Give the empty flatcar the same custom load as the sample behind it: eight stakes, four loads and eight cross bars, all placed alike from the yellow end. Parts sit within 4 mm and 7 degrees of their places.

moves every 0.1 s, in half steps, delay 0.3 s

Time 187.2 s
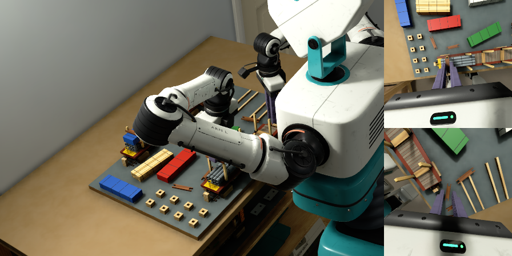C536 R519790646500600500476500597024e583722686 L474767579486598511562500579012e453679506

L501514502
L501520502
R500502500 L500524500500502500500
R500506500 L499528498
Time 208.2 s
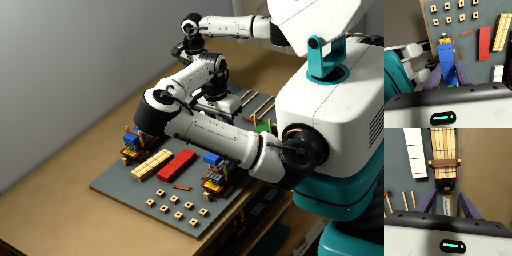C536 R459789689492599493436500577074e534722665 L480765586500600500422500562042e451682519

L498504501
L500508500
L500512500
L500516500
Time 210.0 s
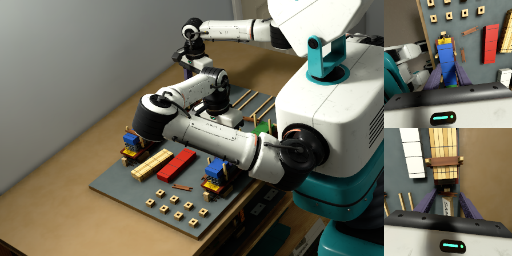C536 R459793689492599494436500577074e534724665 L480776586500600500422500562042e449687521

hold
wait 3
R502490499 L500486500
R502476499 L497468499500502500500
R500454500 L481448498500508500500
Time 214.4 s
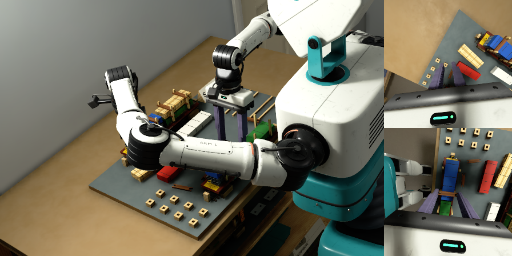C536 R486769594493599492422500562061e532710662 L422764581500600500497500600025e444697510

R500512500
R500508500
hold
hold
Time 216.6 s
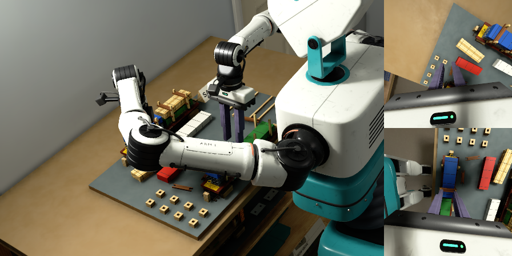C536 R487767596493599492424500565032e534709664 L426764582500600500506500600025e444697508

R556500582502554495500 L554570504499530498500
R557500581502554495500 L535570502500518500500
R557500581502554495500 L513566500500506500500
R557500581502554495500e588496527 L502548499
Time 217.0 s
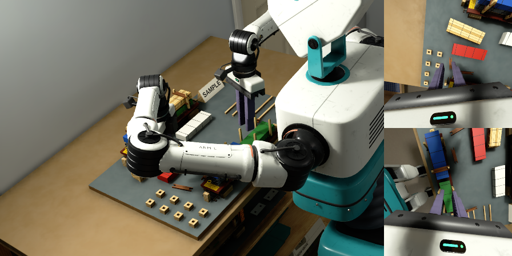C536 R497766611493600496450500587025e549709675 L440773582500600500532500595025e443700507

R556504582502554495500 L500528500
R557514581502554495500 L500512500
R557530581499554494500
R556548577499552494500
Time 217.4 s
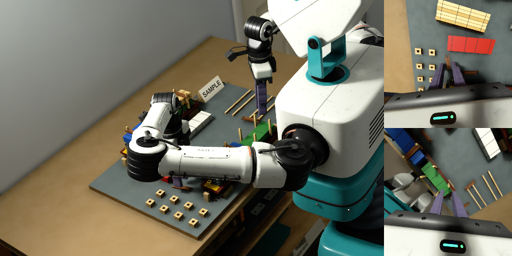C536 R511766631495600499495500600025e568709683 L446788582500600500542500591025e442705509

R550560571500548496500
R539564554501536497500
R525566535501524497500
R511564517502512499500
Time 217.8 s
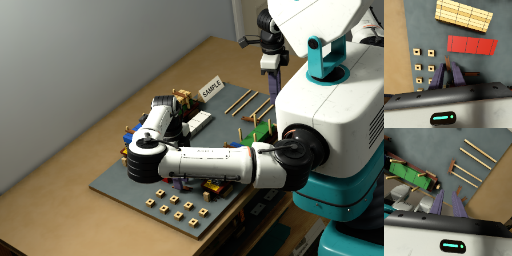C536 R523773648499600500535501594025e589714685 L446790582500600500542500591025e442706509

R503558505
R500542500
R500522500
R500508500
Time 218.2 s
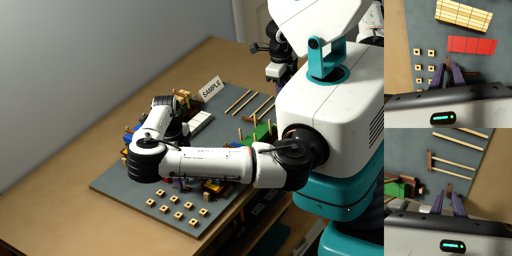C536 R529787656500600500553500585025e599720685 L446790582500600500542500591025e442706509

hold
hold
R500500500500500500475
hold
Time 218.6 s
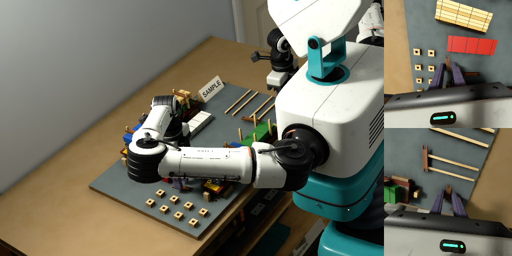C536 R529793656500600500553500585025e599722685 L446790582500600500542500591025e442706509

hold
hold
hold
hold
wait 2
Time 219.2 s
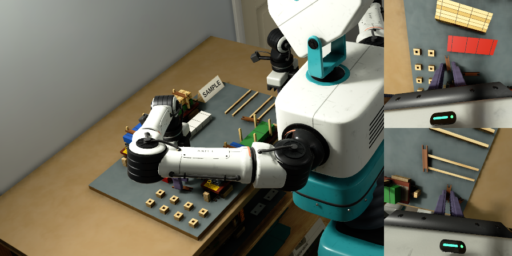C536 R529793656500600500553500585012e599722685 L446790582500600500542500591025e442706509

R500492500
R500480500
R497460495e496482500 Le500500500
R492444488500502500500e485476501
R481436472e466474504
R472434454499504498500
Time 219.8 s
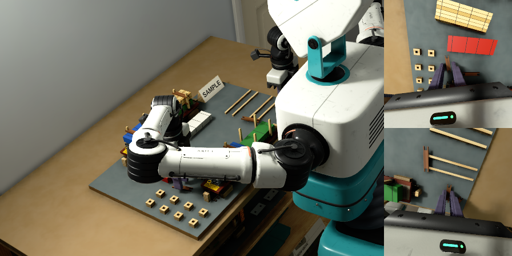C536 R529790656500600500553500585012e599721685 L446790582500600500542500591025e442706509

R462432439499506498500
R457434430500506500500
R455448426500506500500
R455464426498508501500
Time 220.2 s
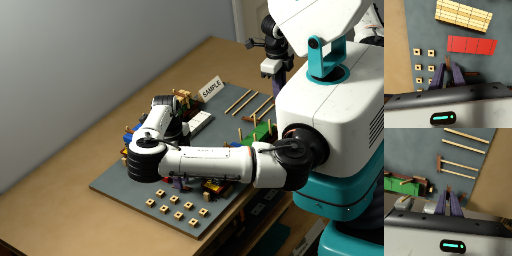C536 R525776649500600500555500583012e592716685 L446790582500600500542500591025e442706509

R458482432498508501500e422472480
R461494437498506501500
R469502453
R480506470498502501500
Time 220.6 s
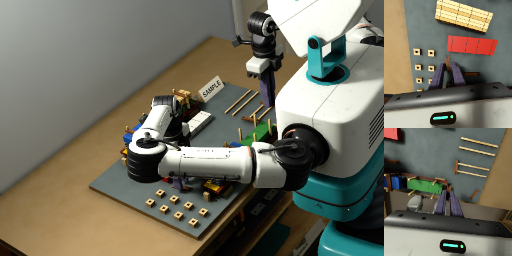C536 R515766633500600501559499580012e572709683 L446790582500600500542500591025e442706509

R491508487
R497508495
hold
R500502500
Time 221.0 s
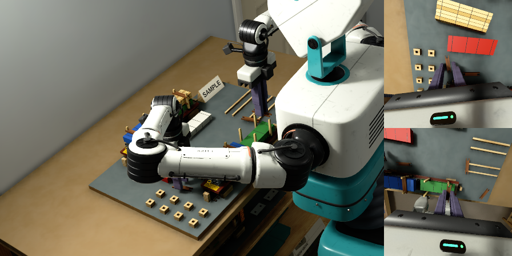C536 R509766624500600500562500579012e560706679 L446790582500600500542500591025e442706509

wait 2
R500502500
R500504500
R500508500
R500510500
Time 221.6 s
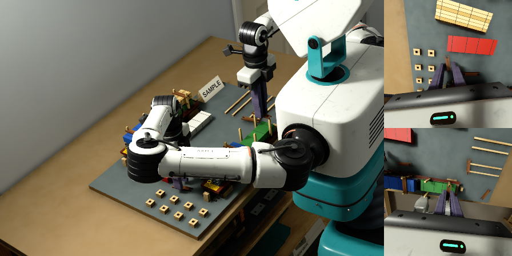C536 R509767624500600500562500579012e559706679 L446790582500600500542500591025e442706509

R501510502
R501514502
R500520500
R502526499
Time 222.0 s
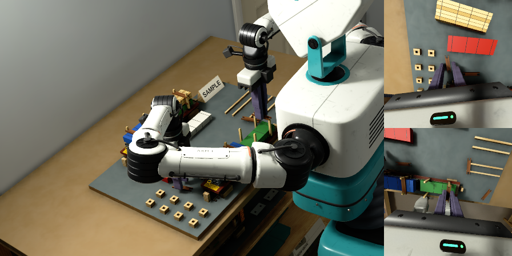C536 R509768624500600500561500579012e559707679 L446790582500600500542500591025e442706509

R500528500 L500506500
R500528500 L500510500
R500524500 L498512501
R500516500 L498512501
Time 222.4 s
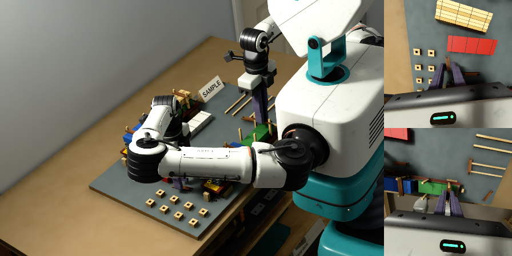C536 R509773624500600500561500579012e559709680 L446790582500600500542500591025e442706509

R500510500 L500510500
R500506500 L500508500
hold
R500502500
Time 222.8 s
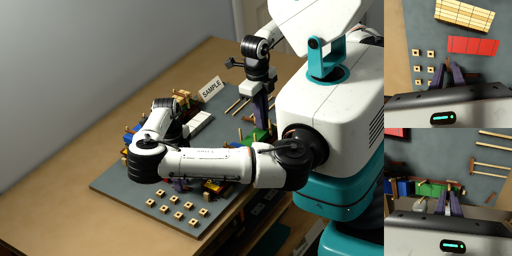C536 R509778624500600500562500579012e559712680 L446792582500600500542500591025e442707510

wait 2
R500500500500500500510 L500500500500502500475
R500500500500500500509
L500500500500500500500
hold
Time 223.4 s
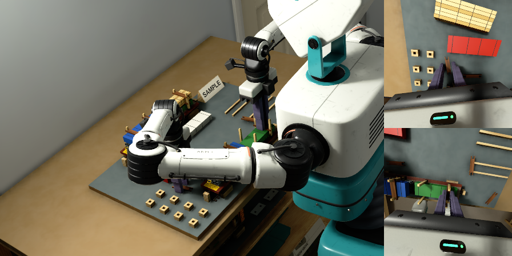C536 R509779624500600500562500579012e559712680 L446793582500600500542500591025e442708510

hold
hold
hold
hold
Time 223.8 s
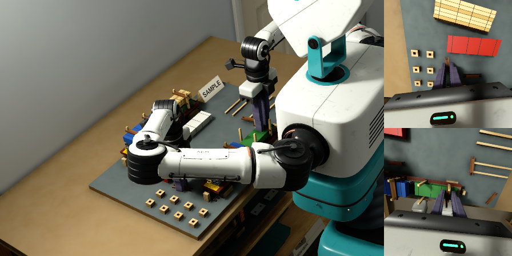C536 R509779624500600500562500579022e559712680 L446793582500600500543500590012e442708510

R500488500 L500490500
R500474500 L502476499
R500452500 L502456499
R499436503 L503438501
R494446519500496500500 L515428499500504500500e509462495
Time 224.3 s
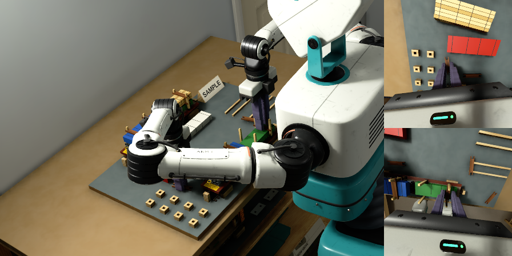C536 R509777624500600500562500579021e559712680 L446792582500600500543500590012e442708510

R489466540500494500504 L531428495500508500500
R482486566500490500500 L555428494500514500500
R476502584500486500500 L574434491499518498500
R475526592502486499500e531520513 L585454490497520499500
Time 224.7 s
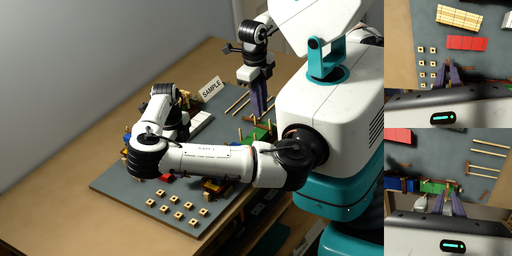C536 R508766627500600500560500580021e560707680 L448778582500600500545500589012e443702508

R475546587502486499500e522520509 L585476490497520499500
R480560566502488499500 L570492491499516498500
R487568545501492502500 L548500493501512497500
R493570522 L527506495
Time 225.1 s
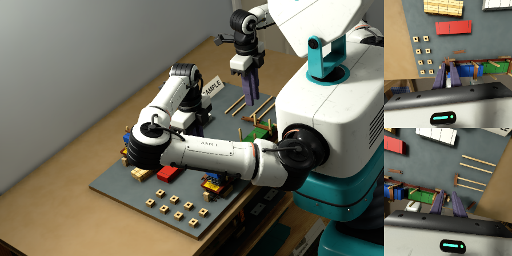C536 R503768644500600500552500585025e567710682 L465766580499600500556501583012e445695507

R497564506 L511508499
R500546500 L503508501
R500526500
R500512500
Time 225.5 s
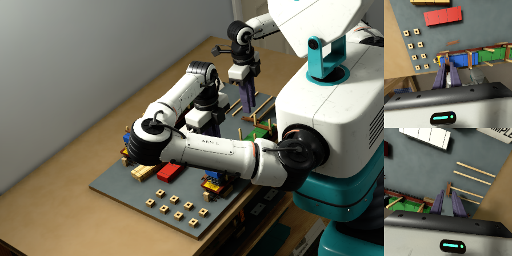C536 R501783653500600499548500588025e569716684 L474766579500600500562500578012e446693509

hold
hold
hold
L498502501
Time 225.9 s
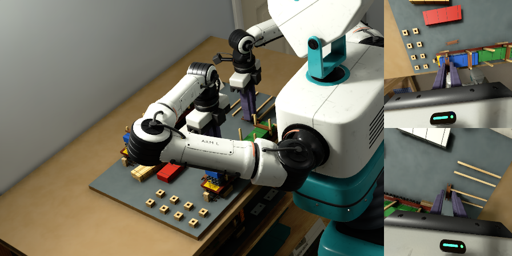C536 R501788653500600500548500588025e570719684 L474767579500600500562500578012e445694509

L498504501e503494501
L499508498
L502508499
R500504500 L500512500
R500510500 L500514500
R500514500 L500514500
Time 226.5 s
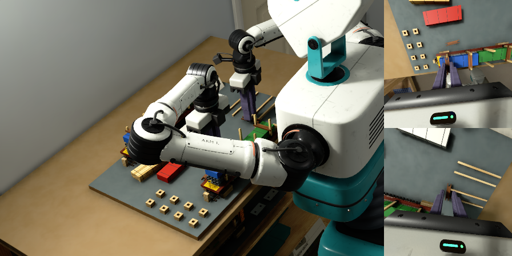C536 R501788653500600500548500588025e570719684 L474768579500600500562500578012e446693509

R500512500 L500512500
R500510500 L500510500
R500508500 L500508500
hold
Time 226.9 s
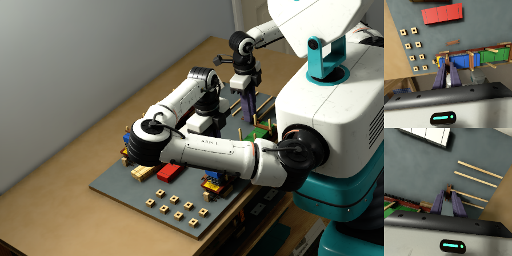C536 R501789653500600500548500588025e570720684 L474770579500600500562500579012e445694510

hold
hold
R500500500500500500475 L500500500500502500510
L500500500500502500509
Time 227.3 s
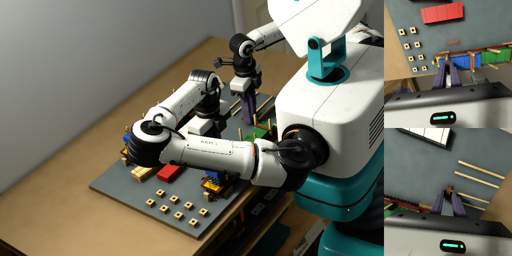C536 R501791653500600500548500588025e569721684 L474772579500600500562500578012e445695510

hold
hold
hold
hold
hold
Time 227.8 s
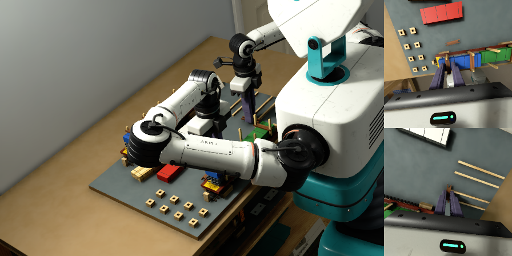C536 R501791653500600500548500588012e569721684 L474772579500600500563500578022e445695510

hold
R500492500 L498486501
R502482499 L496472502500496500500
R500464496 L481472512500484500500
R498446488499502498500 L462480522500468500500
R496436471499504498500 L438490537500448500500
R496436453500506500500 L421496548500434500532e503494528
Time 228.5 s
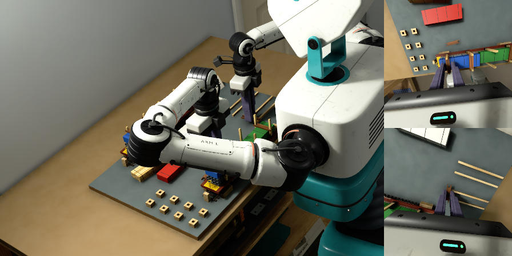C536 R501789653500600500548500588012e570720684 L473769579500600500562500579021e445694510

R495436433502506499500 L414500551500430500500e503496537
R494436422499508498500 L410500553501428502500e503500541
R492436419499508498500 L409502551501426502500e504504547
R494438418500508500500 L410502553501426502500e506506551
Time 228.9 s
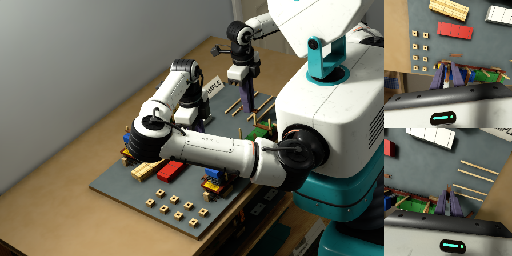C536 R500777646499600500550500586012e566715683 L461767586501600500530500595021e446693513

R494452418500510500500 L412512552501428502500e507512557
R494470418497510499500 L415524553501430502500
R492488423497508499500 L425544546501438502500
R492502432498506501500 L440558536502452504500
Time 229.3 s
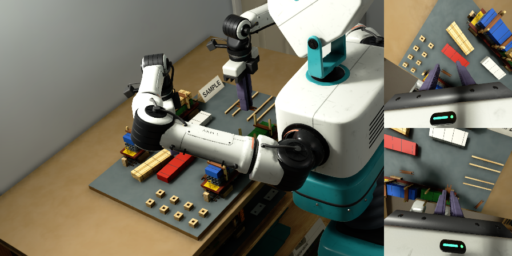C536 R499764631500600501555499584012e555706677 L444767596501600499482501598053e447694523

R497516450498504501500 L464564521502472504500
R498526470500504500500 L487560509501488502500
R500534487 L497544504
R500534496e499510503 L499524503
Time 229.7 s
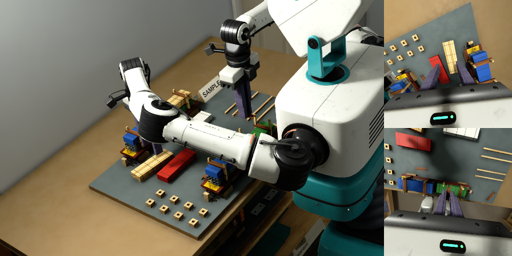C536 R497759613500600500561500580012e544701670 L426775607501600499435501576053e448701536

R500524500 L500510500
R500512500
L500500500
hold
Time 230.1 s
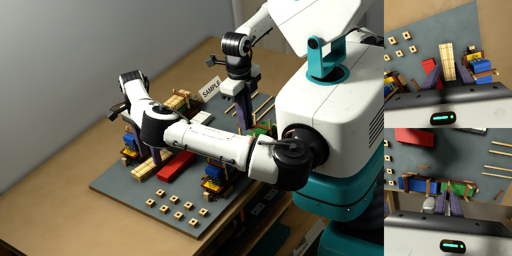C536 R497766608500600500562499578012e541704669 L424785608501600500431501573053e448706539

hold
R500502500
R500504500
R500506500
R500508500
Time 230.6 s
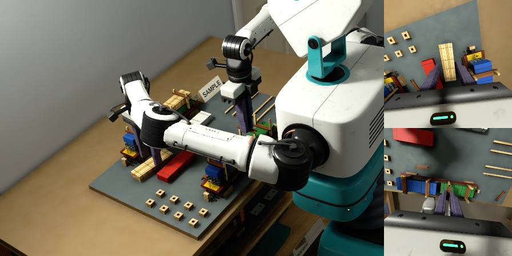C536 R497767608500600500562500579012e541704669 L424785608500600500431500573053e448706538

R500512500
R500514500
R500520500
R500526500 L500502500
